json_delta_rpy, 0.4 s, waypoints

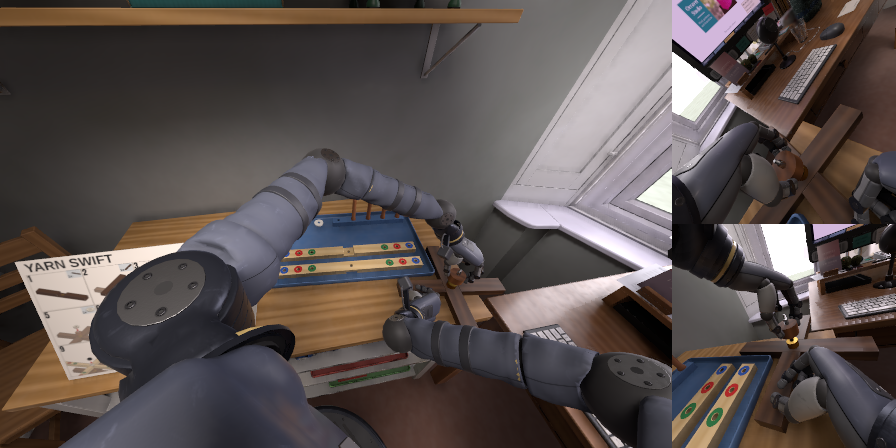R 522 147 34, 55 58 -60, 74 -68 1, 1, tips 19 34 124, 17 56 124, 6 44 73, -10 41 65, -21 39 58. L 615 78 80, 0 -2 -100, -46 89 -2, 34, tips 14 -22 124, 24 -71 125, 6 -71 125, -10 -43 56, -22 -41 51. Base. Head 46 44. Camera 105 58 637, 50 52 -69, 72 -69 0

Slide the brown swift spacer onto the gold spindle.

{"right": {"position": {"x": -1.6, "y": 0.3, "z": -11.6}, "rotation": {"roll": -0.7, "pitch": 1.7, "yaw": 0.0}, "grip": 0.05, "thumb": {"thumb_x": -3.4, "thumb_y": -0.8, "thumb_z": 0.7}, "index": {"index_x": -2.1, "index_y": 5.1, "index_z": 1.5}, "middle": {"middle_x": 0.0, "middle_y": 0.0, "middle_z": -0.3}, "ring": {"ring_x": 0.0, "ring_y": 0.0, "ring_z": -0.8}, "little": {"little_x": 0.5, "little_y": 0.0, "little_z": -0.3}}, "left": {"position": {"x": 1.6, "y": 0.8, "z": -21.3}, "rotation": {"roll": -0.4, "pitch": -0.1, "yaw": -0.8}, "grip": 0.20, "thumb": {"thumb_x": 3.4, "thumb_y": -29.9, "thumb_z": -9.5}, "index": {"index_x": -2.1, "index_y": 15.8, "index_z": -3.9}, "middle": {"middle_x": 0.0, "middle_y": 13.9, "middle_z": -4.9}, "ring": {"ring_x": -0.2, "ring_y": -0.3, "ring_z": -0.2}, "little": {"little_x": 0.4, "little_y": 0.0, "little_z": 0.0}}}
